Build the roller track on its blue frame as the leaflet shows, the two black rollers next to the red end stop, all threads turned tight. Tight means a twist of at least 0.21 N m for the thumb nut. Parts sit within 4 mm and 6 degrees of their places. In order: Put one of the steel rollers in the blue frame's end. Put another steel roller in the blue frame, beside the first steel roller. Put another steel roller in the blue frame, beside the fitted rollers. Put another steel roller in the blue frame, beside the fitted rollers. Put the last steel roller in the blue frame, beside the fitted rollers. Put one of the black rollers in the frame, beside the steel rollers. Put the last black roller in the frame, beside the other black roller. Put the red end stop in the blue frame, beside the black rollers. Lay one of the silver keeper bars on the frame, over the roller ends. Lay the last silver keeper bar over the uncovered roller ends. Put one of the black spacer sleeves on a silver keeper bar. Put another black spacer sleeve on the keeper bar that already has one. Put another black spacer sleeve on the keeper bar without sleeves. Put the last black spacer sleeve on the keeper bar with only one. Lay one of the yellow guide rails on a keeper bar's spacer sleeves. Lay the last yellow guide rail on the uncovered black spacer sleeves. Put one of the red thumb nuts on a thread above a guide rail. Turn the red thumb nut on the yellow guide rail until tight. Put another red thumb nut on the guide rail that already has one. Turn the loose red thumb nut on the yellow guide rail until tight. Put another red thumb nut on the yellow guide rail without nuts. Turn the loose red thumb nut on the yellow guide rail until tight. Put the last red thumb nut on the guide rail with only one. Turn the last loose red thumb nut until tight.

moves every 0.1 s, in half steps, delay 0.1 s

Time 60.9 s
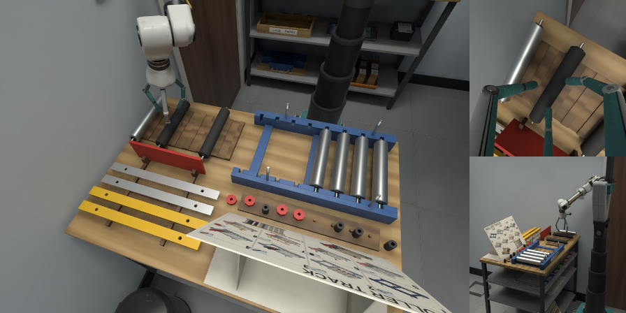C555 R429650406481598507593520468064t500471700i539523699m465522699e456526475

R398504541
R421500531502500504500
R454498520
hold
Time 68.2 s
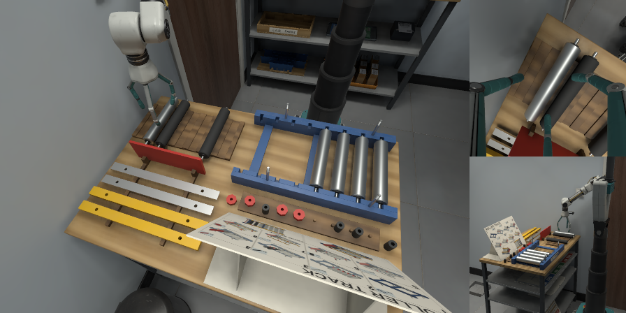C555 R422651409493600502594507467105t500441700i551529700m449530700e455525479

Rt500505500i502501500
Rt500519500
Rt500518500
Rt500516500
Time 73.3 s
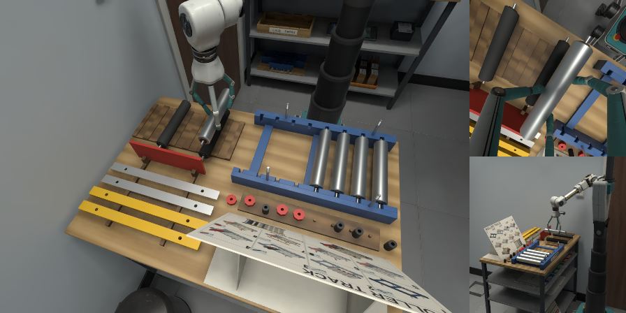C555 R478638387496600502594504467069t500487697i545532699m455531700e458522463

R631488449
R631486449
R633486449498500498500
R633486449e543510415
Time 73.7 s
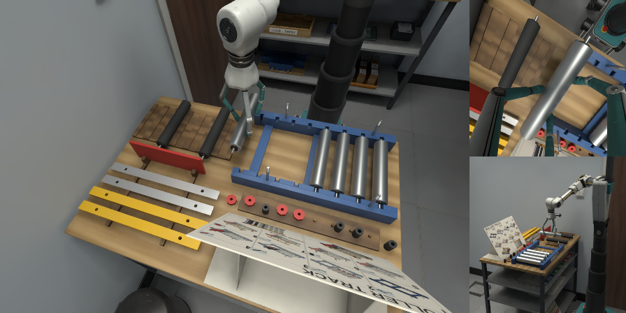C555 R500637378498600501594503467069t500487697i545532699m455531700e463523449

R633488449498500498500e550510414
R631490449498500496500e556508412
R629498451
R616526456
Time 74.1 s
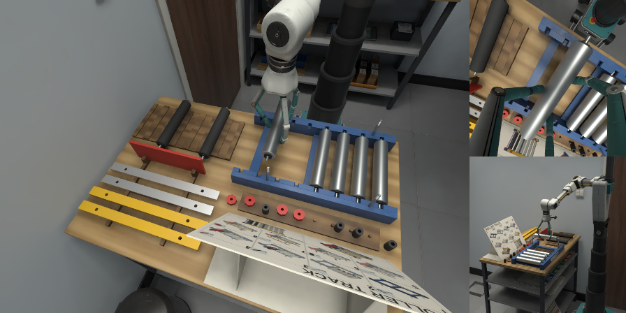C555 R522636369499600501594502467069t500487697i545532699m455531700e472525433

R600554462
R566570476498500498500
R537568489
R512544499
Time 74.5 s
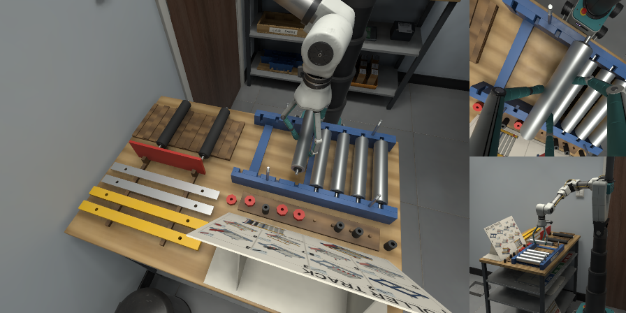C555 R540643362500600501594500467069t500487697i545532699m455532700e483531421

R504520502
hold
hold
hold
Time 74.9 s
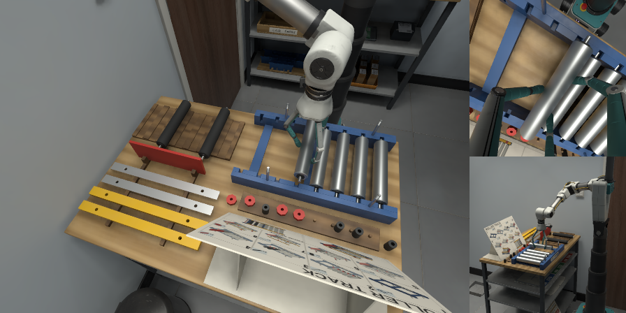C555 R542650361500600500594500467069t500487697i545532699m455531700e485535420

R498514504
R494532505498498500500e504514500
R494544505
R498540502
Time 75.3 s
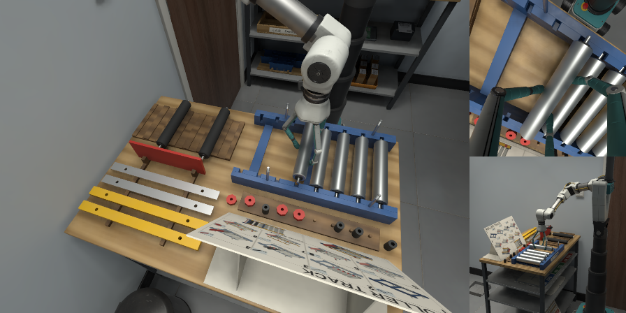C555 R541653362501600500594499467069t500487697i545532699m455531700e485537421

R502534502
R504526502
hold
hold
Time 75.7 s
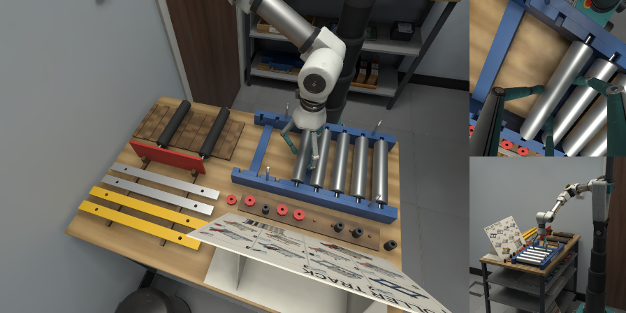C555 R540660362501600500595499468069t500487697i545532699m455531700e486540420

hold
R502496502
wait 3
R502498502
hold
hold
Rt500487504i515508500m485508500
Rt500482505i519511498m481511498
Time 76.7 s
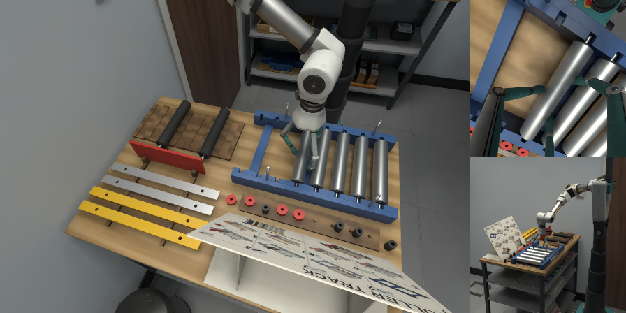C555 R540660362501600499595499468069t500487697i545532699m455531700e486541420

Rt500479504i518512497m482512497
R502500502t500497500i507504499m492505499
R504498500t500509498i500499501m498501501
Rt500511498i493495503m506497502
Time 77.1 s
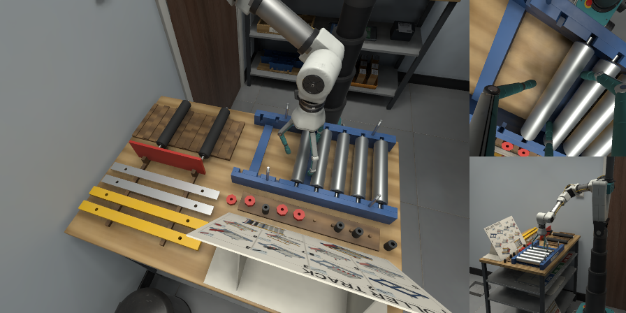C555 R540660362501600499595499468110t500468702i564541698m436541698e486541421

Rt500507499i490494503m512494503
Ri495497501m516493502
R502500502i500499499m504497500
Ri503500499m495500499
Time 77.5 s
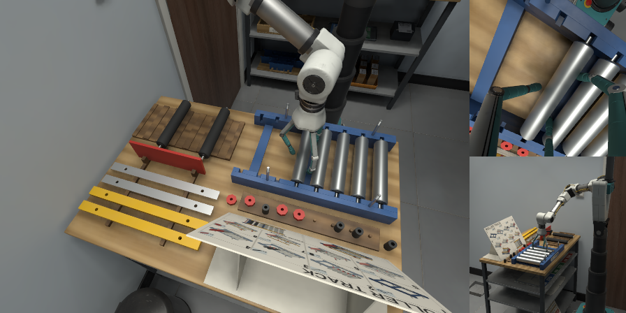C555 R540660362501600499595499468087t500480700i556536701m447535701e486541421

Ri503500499m491502498
hold
hold
R502478500i501499500m499500500
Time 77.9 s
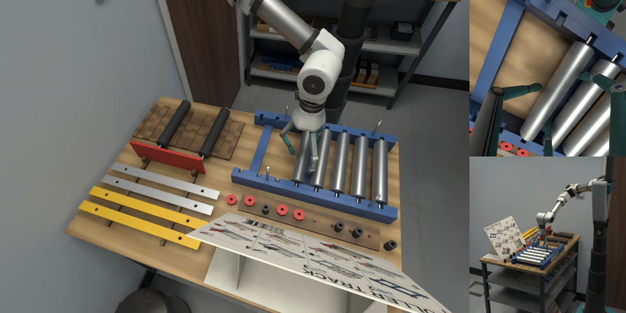C555 R540660362501600499595499468092t500480700i559536700m441535700e486541421

R502454502
R496422504500500502500m500499500
R487404511m500499500
R456418526e451444538
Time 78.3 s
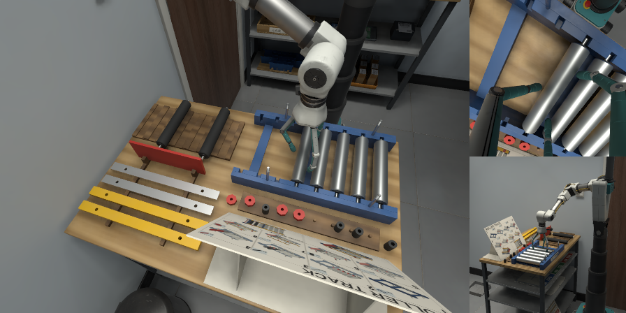C555 R540654362501600499595499468093t500480700i560535700m440535699e484538421

R422448544502500500500e439456561
R393482557e433472579
R382502560e437484585
R379512556e443486585
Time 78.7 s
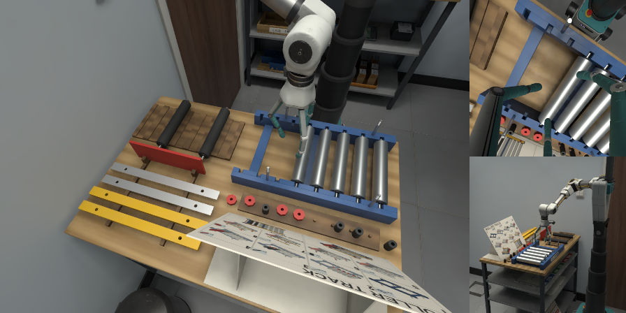C555 R529644368500600499595500468093t500480700i560535700m440535699e475530430

R379514552
R377514552
R379514552
R377516552
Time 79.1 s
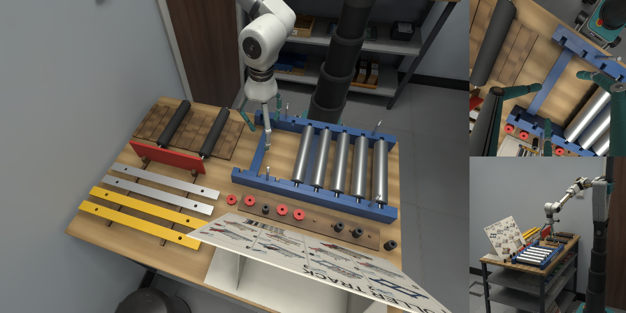C555 R507646377500600500595499468093t500480700i560535700m440535699e465528445

R377516552
R379516550e476492568
R383514550e481490561
R400510542500502502500
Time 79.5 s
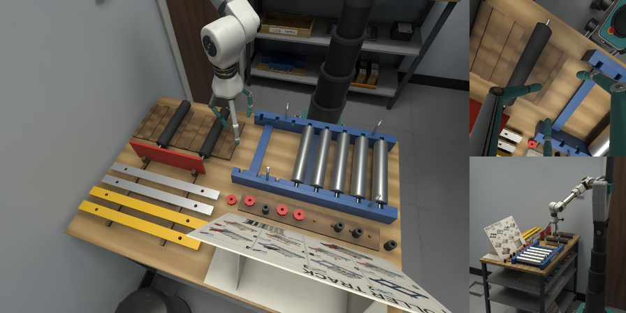C555 R486650385500600500595500468093t500480700i560535700m440535699e460527459

R423508534
R456504520
hold
hold
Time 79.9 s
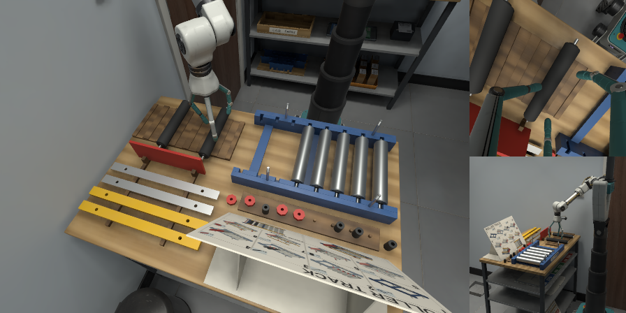C555 R470652391500600500594500467093t500480700i560535700m440535699e458526466

hold
hold
hold
hold
R504496500
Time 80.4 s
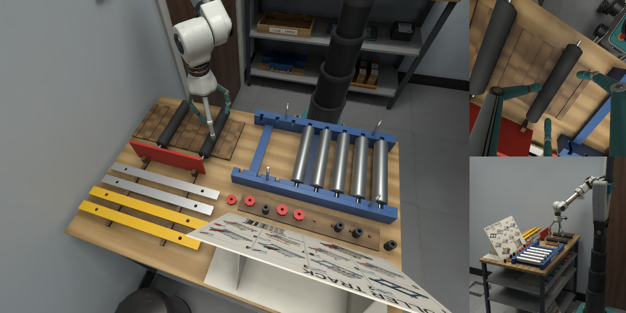C555 R470652391500600500594500467093t500480700i560535700m440535699e458526466

hold
hold
Rt500495500i493495500m508495500
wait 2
Ri498499500
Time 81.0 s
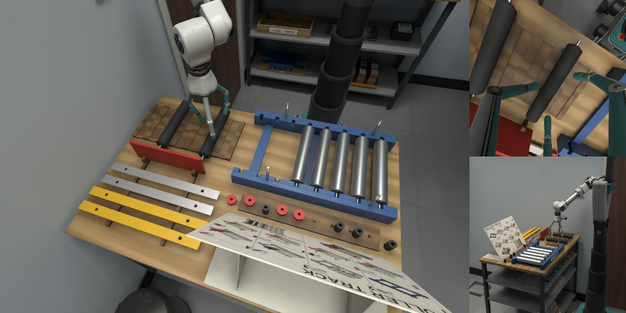C555 R470651391500600500594500467085t500476700i554530700m447530699e458526466

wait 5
R508516501
R512534501
R512548501
R508546499500500500500
